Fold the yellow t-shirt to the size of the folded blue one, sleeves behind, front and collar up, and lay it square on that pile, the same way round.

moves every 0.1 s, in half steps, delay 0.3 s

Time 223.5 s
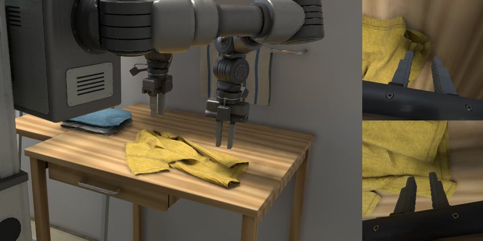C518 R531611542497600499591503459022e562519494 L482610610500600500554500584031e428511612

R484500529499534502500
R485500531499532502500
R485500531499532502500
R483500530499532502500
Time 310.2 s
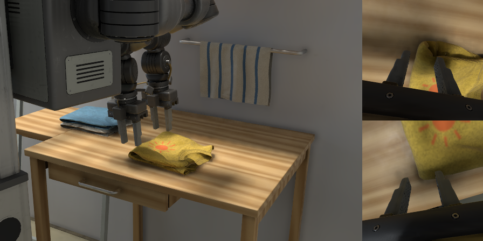C518 R466616559511599503583493445041e508516544 L487616593511599500583491445040e429520612

R500522497 L498522499
R498526499 L500526497
R500526500 L501524498
R500524497 L500524497
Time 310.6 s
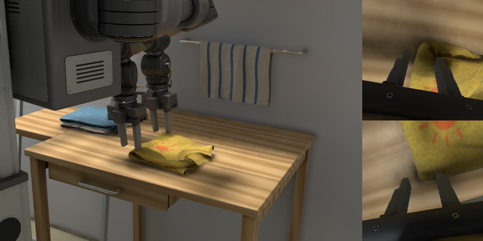C518 R466619559511599503583493445041e508517544 L487620593510599500583491445040e429522612

R500522497 L498524499
R498520499 L498520499
R498516499500500500495 L498516499499500502496
R501510498 L500510497
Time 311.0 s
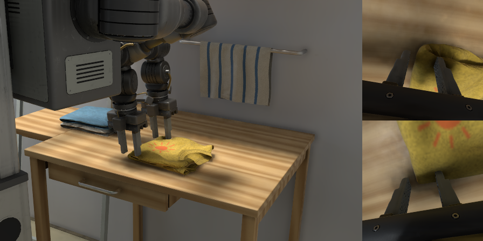C518 R466625558511599503583493445041e507522544 L487625593511599500583491445040e429526611

R503504500500500500490 L503506497500500500491
R504500498
R501500498502500501495 L501504498502500501494
R501502498 L501504498
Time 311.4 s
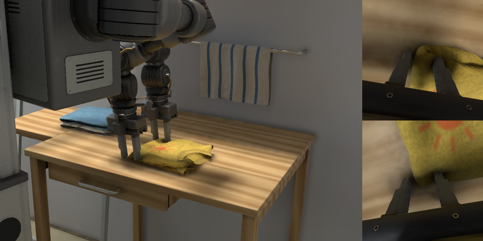C518 R466628558511599503583493445031e507525544 L487627592510599499583491445032e429528610

R504502498500500500495 L503504500500500500495
L503504500
R504500498500500500495 L501504498500500500494
L503504497
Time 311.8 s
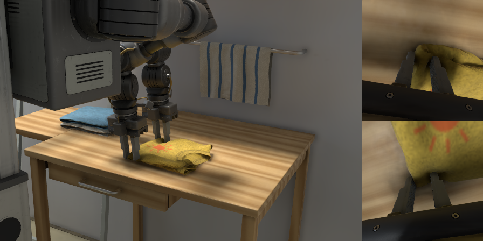C518 R466627558511599504583493445021e507525544 L488627592511599500583491445021e430528610

R504502498499500502495 L504504498500500503495
R504502498 L504504498
R504502498500500500496 L504504498500500500495
R504502498
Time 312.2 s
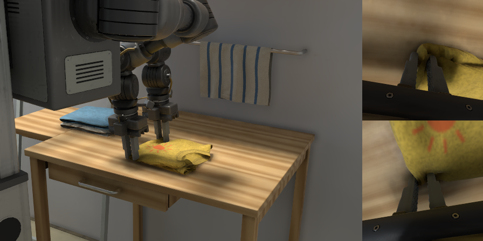C518 R467627557511599504583493445012e508524544 L488627592511599499583491445013e430528610

R504502498500500500497 L504506498500500500497
R505502497
L503506497
R504504498
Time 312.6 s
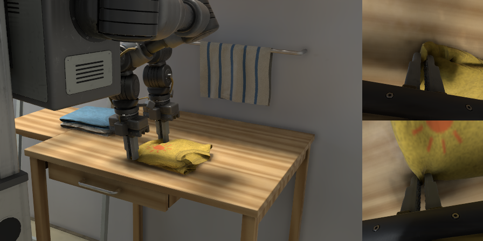C518 R467627557511599504583493445006e509524543 L489627591510599499583491445006e431528609

R503504500
L501506498500500500506
hold
hold
hold
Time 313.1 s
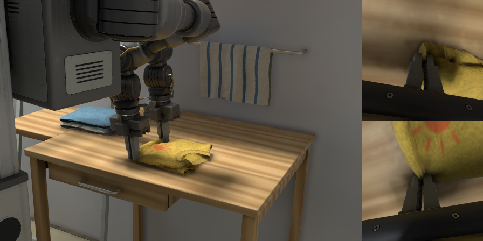C518 R468627557511599504583493445006e509524543 L489627591510599499583491445006e432528609

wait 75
R497496503 L497498503
R494490508502502501500 L495490506501500498500
R491486511503502503500 L492486509501502496500
R490482512503502503500 L491484511
R490482512503502503500 L491482514500500497500
R489484514503500503500 L491482514501500496500
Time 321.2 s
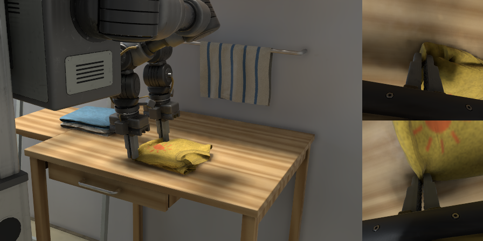C518 R467626557510599504583494444006e509524543 L489626591511599500583491445006e431528610

R490486515505500504500 L490486515501502496500
R490488518505502504500 L492488516501502496500
R491490521505502504500 L492490519501500496500
R488490524505500504500 L492490522501500496500
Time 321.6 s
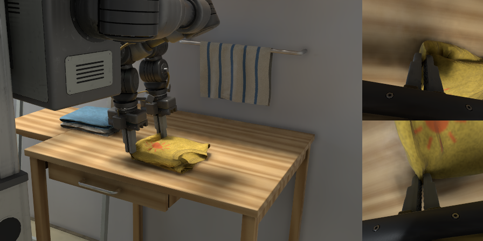C518 R465622560508599506583497444006e509521544 L487622594514599500582489444006e427525613

R490490528506500505500 L491490526501500496500
R490492531506502505500 L494492529501500496500
R492492532506502505500 L495492532501500493500
R492492535506502505500 L495492535501502493500
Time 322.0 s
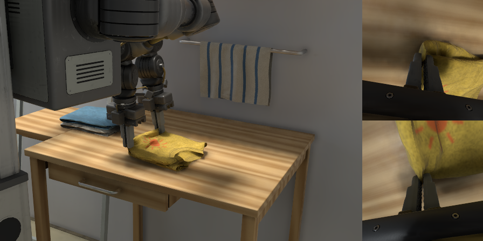C518 R463620564506599510582501443006e509520544 L485620598517599501581486443006e422524616

R494494536506500505500 L494494536502502494500
R495494535506500505500 L495494535501500496500
R496494533506500505500e499492502 L495494535501498493500
R499494533506500505500 L497494536501496493500e477492512
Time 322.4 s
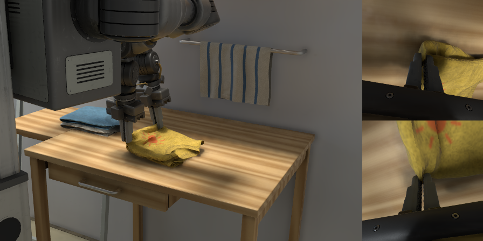C518 R461618571502599514581506442006e509519544 L484618605521598501580483443006e417523619

R499494533506496505500 L495496537502496494500
R503494534506494505500 L498494537502494494500
R505498532506494505500 L497496536501492493500
R506496533506494505500 L498496537502492491500
